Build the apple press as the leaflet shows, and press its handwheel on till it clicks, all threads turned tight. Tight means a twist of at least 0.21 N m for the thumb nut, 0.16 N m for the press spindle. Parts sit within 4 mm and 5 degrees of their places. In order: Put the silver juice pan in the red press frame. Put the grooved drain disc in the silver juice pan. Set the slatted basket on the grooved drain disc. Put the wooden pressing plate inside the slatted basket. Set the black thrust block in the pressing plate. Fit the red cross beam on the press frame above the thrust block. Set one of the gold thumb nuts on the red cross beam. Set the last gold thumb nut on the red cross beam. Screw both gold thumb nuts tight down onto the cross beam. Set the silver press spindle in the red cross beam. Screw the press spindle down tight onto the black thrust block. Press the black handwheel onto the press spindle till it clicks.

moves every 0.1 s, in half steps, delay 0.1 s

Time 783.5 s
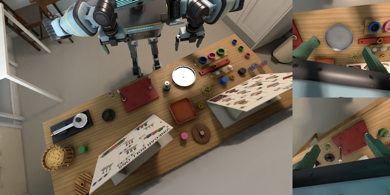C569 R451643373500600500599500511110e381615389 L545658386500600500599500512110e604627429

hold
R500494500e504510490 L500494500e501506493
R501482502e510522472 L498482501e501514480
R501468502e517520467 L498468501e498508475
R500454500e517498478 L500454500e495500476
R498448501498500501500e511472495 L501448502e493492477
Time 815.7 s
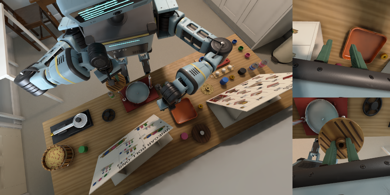C569 R448654334499600501420500440023e372615317 L517687304500600501592500540043e573634356

R591514522 L602500426e503496503
R564552515 L600500427497504499500e496494495
R536590509499500498500 L598500428e489498489
R514614503 L596500429499502498500e476500477
R504624500 L593500432499502498500e466500470
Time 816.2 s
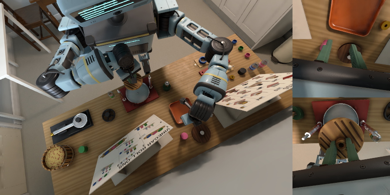C569 R467667339499600500420500440023e395616314 L545687284499600500592500538043e573634357

R500620500 L583504438
R500606500 L565520452
R498590501 L545534467
R498564501 L520538481
R500538500 L505532491
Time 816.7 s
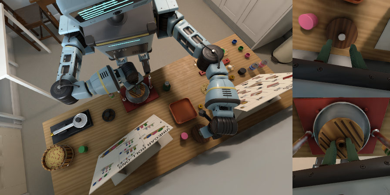C569 R467697339500600500420500440023e396634312 L564692271499600501593501538043e563636349

R500516500 L499516498
hold
L499500498
R500500500
hold
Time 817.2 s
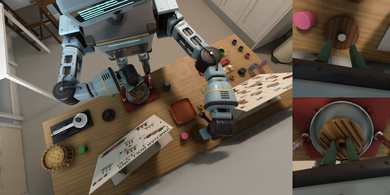C569 R467700339500600500420500440023e396637312 L564695271500600500593500537043e561638348

L498506501
L500526504
L500546506
L500552504
L500548500
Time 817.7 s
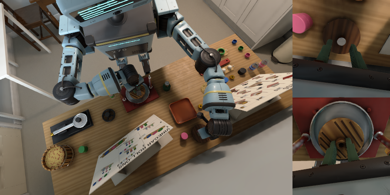C569 R467700339500600500420500440023e396637312 L564702272500600500593500537043e562641348

L500538500
L500528500
L500512500
L500504500
hold
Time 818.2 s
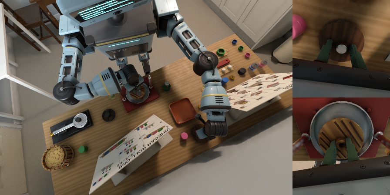C569 R467700339500600500420500440023e396637312 L564710272500600500593500538043e561646348

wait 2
R499504498
R498508496
R498508496
R499508498e497498499
R500508500e502498499
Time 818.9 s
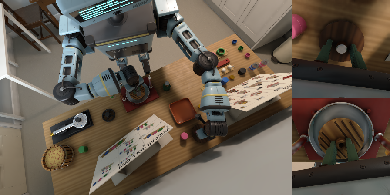C569 R467702338500600500420500440023e396638312 L564710271500600500593500538043e561646348

R500508500e502502499 Le502494499
R500510500
R500510500
R500510500
R502508499
